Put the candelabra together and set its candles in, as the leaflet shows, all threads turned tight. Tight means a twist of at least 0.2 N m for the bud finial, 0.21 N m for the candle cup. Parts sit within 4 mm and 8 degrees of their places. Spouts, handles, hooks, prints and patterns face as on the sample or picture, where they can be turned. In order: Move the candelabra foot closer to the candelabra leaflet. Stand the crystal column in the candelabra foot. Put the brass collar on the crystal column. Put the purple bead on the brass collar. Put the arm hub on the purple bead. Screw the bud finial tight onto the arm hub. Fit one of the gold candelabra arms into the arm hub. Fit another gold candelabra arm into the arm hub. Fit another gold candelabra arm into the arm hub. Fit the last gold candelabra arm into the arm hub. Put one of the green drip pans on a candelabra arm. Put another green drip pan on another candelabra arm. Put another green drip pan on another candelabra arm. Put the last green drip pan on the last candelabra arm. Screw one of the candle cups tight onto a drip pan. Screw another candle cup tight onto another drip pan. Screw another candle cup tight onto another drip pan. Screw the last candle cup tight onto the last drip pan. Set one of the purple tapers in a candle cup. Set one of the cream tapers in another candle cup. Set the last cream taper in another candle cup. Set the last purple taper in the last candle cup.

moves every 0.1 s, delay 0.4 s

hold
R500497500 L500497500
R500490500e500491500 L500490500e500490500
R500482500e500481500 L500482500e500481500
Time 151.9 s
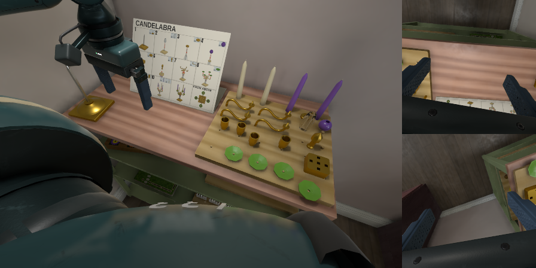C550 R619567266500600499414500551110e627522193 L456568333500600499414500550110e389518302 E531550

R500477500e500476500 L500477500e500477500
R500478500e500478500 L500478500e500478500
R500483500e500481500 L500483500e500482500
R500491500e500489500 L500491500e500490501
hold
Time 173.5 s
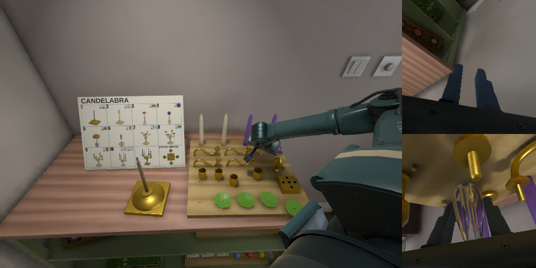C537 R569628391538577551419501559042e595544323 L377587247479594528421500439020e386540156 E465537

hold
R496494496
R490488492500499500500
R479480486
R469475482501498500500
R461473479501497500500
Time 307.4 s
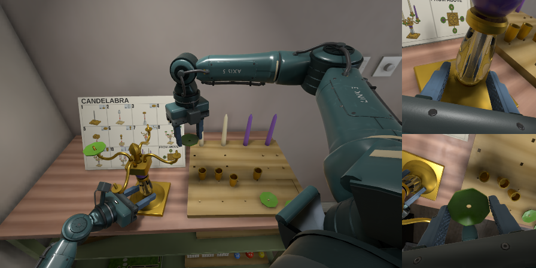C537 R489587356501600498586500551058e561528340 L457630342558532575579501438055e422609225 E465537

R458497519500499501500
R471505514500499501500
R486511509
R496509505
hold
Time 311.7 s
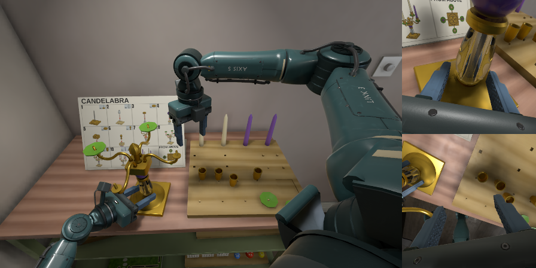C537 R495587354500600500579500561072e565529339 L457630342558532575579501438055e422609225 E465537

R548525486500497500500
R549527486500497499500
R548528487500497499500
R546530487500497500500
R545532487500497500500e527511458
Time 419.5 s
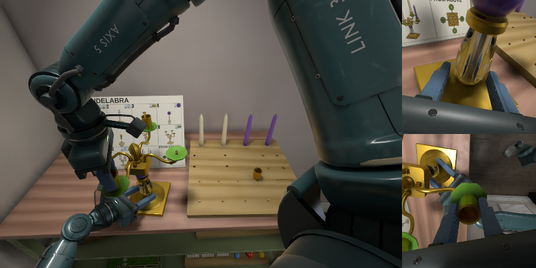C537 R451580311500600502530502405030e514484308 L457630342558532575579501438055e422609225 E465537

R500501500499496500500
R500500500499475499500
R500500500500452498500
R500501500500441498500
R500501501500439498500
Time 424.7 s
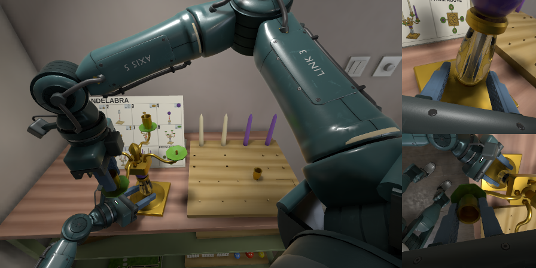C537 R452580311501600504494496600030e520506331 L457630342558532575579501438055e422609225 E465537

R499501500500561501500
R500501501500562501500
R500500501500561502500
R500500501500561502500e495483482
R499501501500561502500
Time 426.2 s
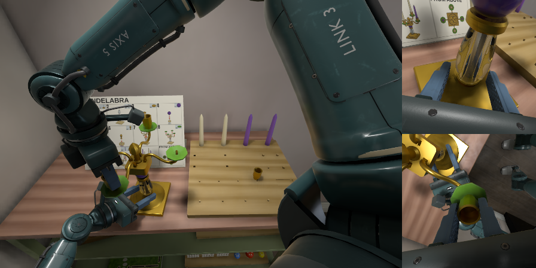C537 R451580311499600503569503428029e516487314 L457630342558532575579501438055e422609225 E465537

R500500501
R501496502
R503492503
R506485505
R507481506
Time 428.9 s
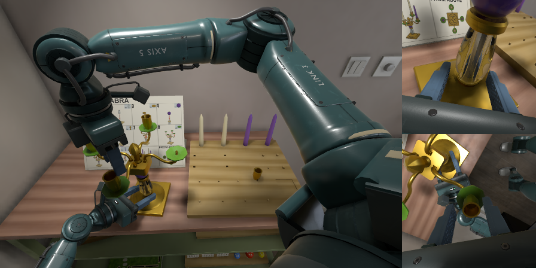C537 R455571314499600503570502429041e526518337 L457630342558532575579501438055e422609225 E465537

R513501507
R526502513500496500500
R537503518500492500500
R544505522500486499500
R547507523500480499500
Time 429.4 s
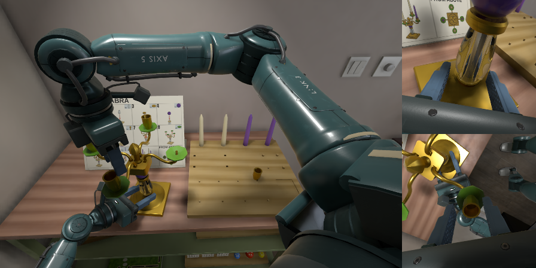C537 R456571315499600503571502429042e526522339 L457630342558532575579501438055e422609225 E465537

R547510522500475499500
R548512522500470499500
R547513522500466498500
R546515523500462498500
R545517522500458499500
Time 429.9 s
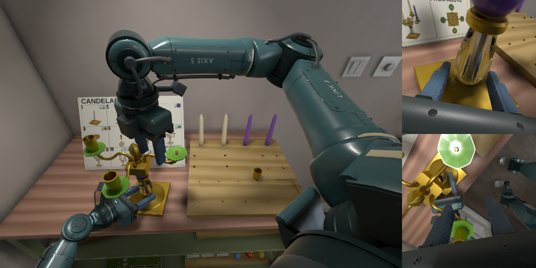C537 R472572323499600503581502441047e547526342 L457630342558532575579501438055e422609225 E465537

R546519522500455499500
R545520521500452499500
R544521521500449498500
R542522521500448499500
R540523520500448499500
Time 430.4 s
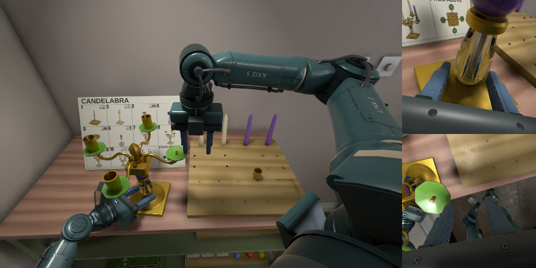C537 R500580335500600502600500506047e574535337 L457630342558532575579501438055e422609225 E465537

R539524519500448499500
R538525518500447499500
R536526517500447499500
R535528517500447499500
R533530516500448500500
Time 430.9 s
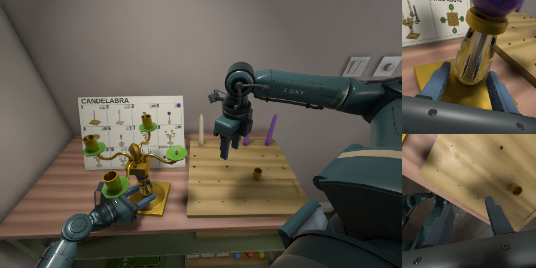C537 R523592346500600501557499582047e594541325 L457630342558532575579501438055e422609225 E465537

R532533515500448500500
R528535514500452500500
R523536511500460499500
R515529507500474499500
R507520503500487500500
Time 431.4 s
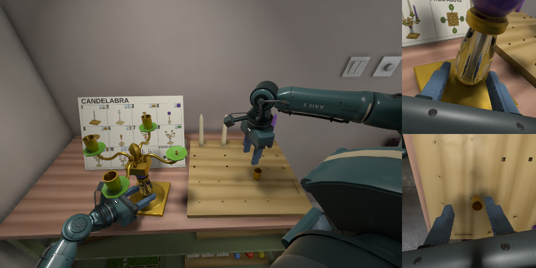C537 R542606355501600500466500594047e604542315 L457630342558532575579501438055e422609225 E465537

R501510502
hold
hold
hold
hold
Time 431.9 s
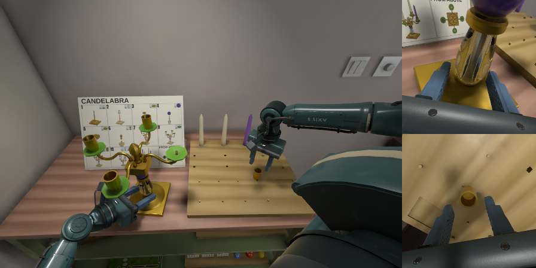C537 R552622360501600500419501559047e605543313 L457630342558532575579501438055e422609225 E465537

R500500500
hold
R499500500
R499500500
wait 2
R500505500
R501511499500499500500
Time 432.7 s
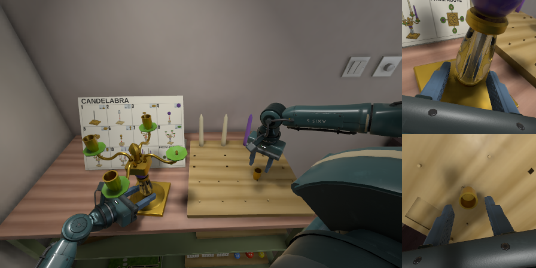C537 R552622360501600500419501558047e605543313 L457630342558532575579501438055e422609225 E465537

R501517499
R501519500
R500518501
R500514500
R499507500
hold
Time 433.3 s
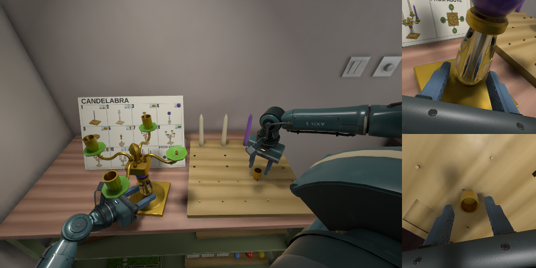C537 R553626359501600500418501558047e604543314 L457630342558532575579501438055e422609225 E465537

R500501501
R500501501500500500460
R500500500500500500460
R500500500500500500460
R500500501500500500467
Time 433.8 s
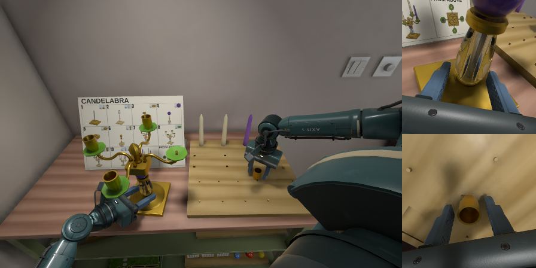C537 R552632359501600500418501558047e603544316 L457630342558532575579501438055e422609225 E465537

hold
hold
R500499500
R500493500
R500487500
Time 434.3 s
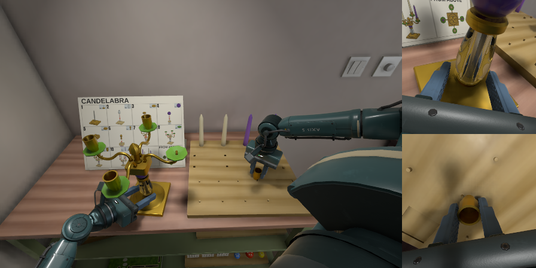C537 R553632360501600500418501558029e603544316 L457630342558532575579501438055e422609225 E465537

R500484501
R500484501
R499490501
hold
hold
R500500500
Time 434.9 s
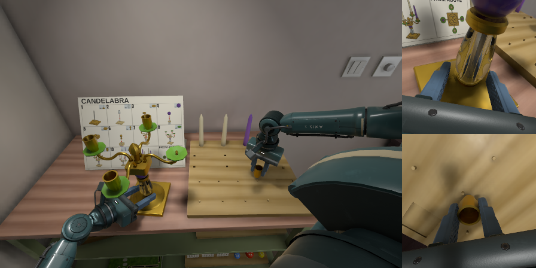C537 R553629359501600500418500558029e604543314 L457630342558532575579501438055e422609225 E465537

R500499500
R499494500500499500500
R496486499500497500500
R488474497500490500500
R479465495500483500500
R472462492499477500500
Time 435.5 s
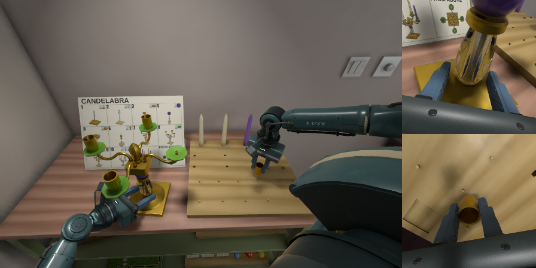C537 R552625359501600500418500558029e604543314 L457630342558532575579501438055e422609225 E465537

R468463491499474500500
R467466490500472500500
R467469490500472500500
R467471491500472501500
R466472491500472501500
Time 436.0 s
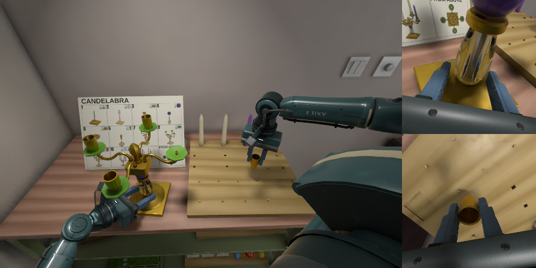C537 R545611357501600500407500538029e604542314 L457630342558532575579501438055e422609225 E465537

R467474491500473500500
R467475490500473500500e477495520 Le500500501
R467476491500472501500e476494519
R467477491500472501500e474494518
R467479491500472500500e472493518
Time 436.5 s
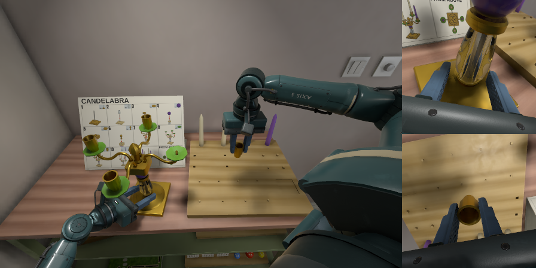C537 R527594352500600501401500487029e596543323 L457630342558532575579501438055e422609225 E465537

R467479491501472500500e471492517
R467481490501472500500e469494516
R467483490500472501500
R467485491500473501500
R467487491501473501500
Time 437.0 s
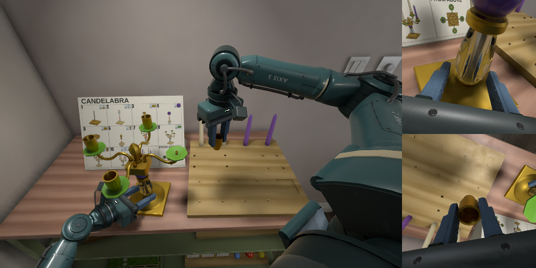C537 R510581347499600500420499440029e582540333 L457630342558532575579501438055e422609225 E465537

R468493491501474500500
R471499492500476500500
R481506495500483500500
R490511498500491501500
R496509500
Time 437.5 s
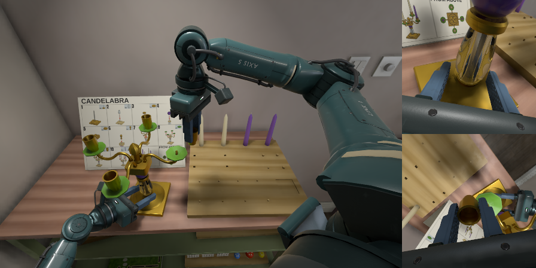C537 R492572341498600501460500408029e566537340 L457630342558532575579501438055e422609225 E465537

hold
hold
R501504501
R501507501
R501509501
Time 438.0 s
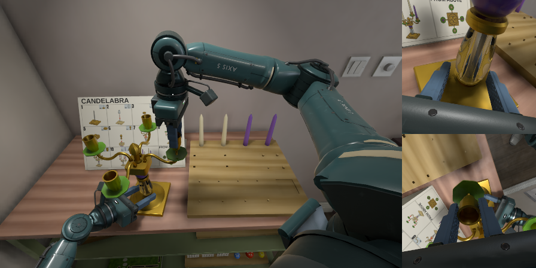C537 R483575338498600500485500401029e557538342 L457630342558532575579501438055e422609225 E465537

R500509501
R499509501
R499508500
R499505500
R499502501501500500500
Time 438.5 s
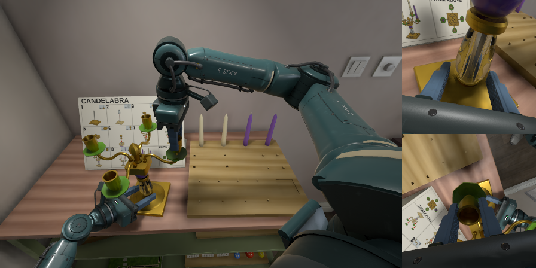C537 R484578339497600500485500401029e558539342 L457630342558532575579501438055e422609225 E465537

hold
hold
R499501500499525500500e500498500
R499502500499549500500
R499502500498561500500
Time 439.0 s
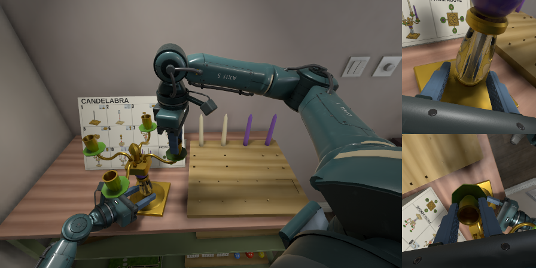C537 R483580339497600501485500401029e558540342 L457630342558532575579501438055e422609225 E465537

R499502501498561500500e499498500
R499501501498561500500
R499501501498561500500
R499502501498561500500
R499502501498561500500e498497500
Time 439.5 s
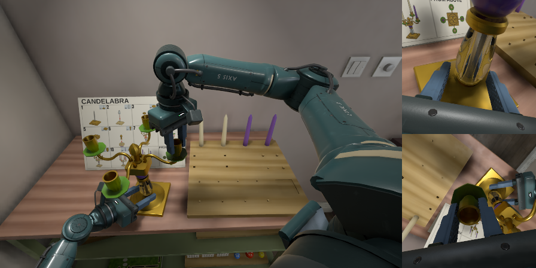C537 R483580339497600501426499432029e558540342 L457631342558532575579501438055e422609225 E465537

R499502501498561500500
R499502501498561500500
R499502501498562500500
R499502501498562499500e500495500
R499502501498561499500
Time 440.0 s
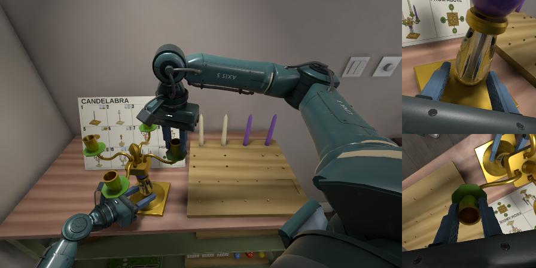C537 R483580339497600501407497536029e558539342 L457630342558532575579501438055e422609225 E465537

R500502501498561499500
R500502501498561500500
R500502501498561500500
R500501501498562500500
R500501501498562500500
